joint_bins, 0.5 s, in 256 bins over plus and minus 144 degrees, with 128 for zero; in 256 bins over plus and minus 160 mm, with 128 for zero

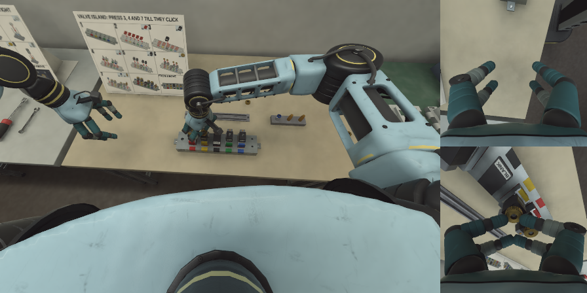R joints 84 15 -96 105 -105 78 138, 391 46 93, 11 10 -99, -69 73 0, 14, tips 19 -14 108, 19 15 108, -19 6 108, -19 -6 108. L joints 100 87 -101 119 101 -83 31, 387 322 166, 0 -22 -98, -100 2 0, 58, tips 19 37 131, 19 -37 131, -19 -36 131, -19 37 131. Torso joints 714. Base. Camera 111 -3 570, 39 -4 -92, -9 -100 0

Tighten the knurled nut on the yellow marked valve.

128 128 128 128 129 127 122 72 128 119 130 128 140 131 128 144 130 128 113 130 128 128 128 128 128 128 128 133 128 128 128 128 128 128 128 128 128 128 128 128 128 128 128 128
